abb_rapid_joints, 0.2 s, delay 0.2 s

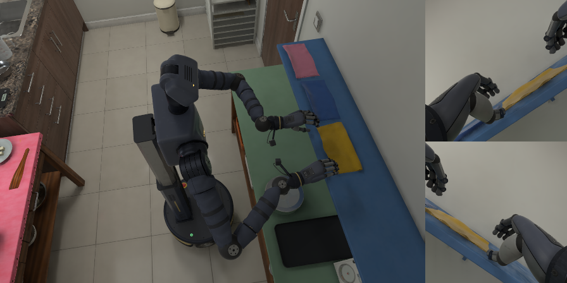R joints 16 57 -25 120 -23 -32 77, 606 -279 1262, 84 9 -53, 52 8 85, 36, tips 15 21 124, 21 72 125, 4 73 125, -13 73 122, -28 75 110. L joints 59 14 -79 103 -30 -72 81, 614 -78 1262, 83 -15 -54, -53 12 -84, 37, tips 15 -21 125, 21 -73 125, 4 -73 125, -12 -73 121, -27 -76 109. Torso joints 903. Base. Camera 100 -701 2378, 5 50 -86, 98 -19 -6
T_ROB_R: MoveAbsJ [16.2,57.4,-24.8,119.9,-22.6,-32.1,77.2], vmax, fine, tool0;
T_ROB_R: g_MoveTo 36.4;
T_ROB_R: Set_thumb [15.2,21.2,124.3];
T_ROB_R: Set_index [21.3,72.2,125.0];
T_ROB_R: Set_middle [3.9,72.8,125.5];
T_ROB_R: Set_ring [-12.6,73.1,121.8];
T_ROB_R: Set_little [-28.0,74.9,109.6];
T_ROB_L: MoveAbsJ [59.3,13.7,-78.9,103.1,-30.2,-72.3,80.6], vmax, fine, tool0;
T_ROB_L: g_MoveTo 37.0;
T_ROB_L: Set_thumb [15.1,-20.9,124.5];
T_ROB_L: Set_index [20.9,-72.5,125.2];
T_ROB_L: Set_middle [4.4,-73.2,125.3];
T_ROB_L: Set_ring [-12.5,-73.0,121.4];
T_ROB_L: Set_little [-27.2,-75.6,108.9];
Set_torso [902.8];
Set_base [0.0,0.0,0.0];

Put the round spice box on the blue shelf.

T_ROB_R: MoveAbsJ [29.8,69.1,-33.7,126.8,6.5,-43.2,68.5], vmax, fine, tool0;
T_ROB_R: g_MoveTo 35.9;
T_ROB_R: Set_thumb [15.3,21.2,124.3];
T_ROB_R: Set_middle [3.9,73.0,125.5];
T_ROB_R: Set_little [-28.0,74.5,109.4];
T_ROB_L: MoveAbsJ [62.5,12.5,-73.0,109.4,-11.1,-81.0,71.2], vmax, fine, tool0;
T_ROB_L: g_MoveTo 36.8;
T_ROB_L: Set_thumb [15.2,-21.0,124.5];
T_ROB_L: Set_index [20.8,-72.7,125.7];
T_ROB_L: Set_ring [-12.5,-73.2,121.6];
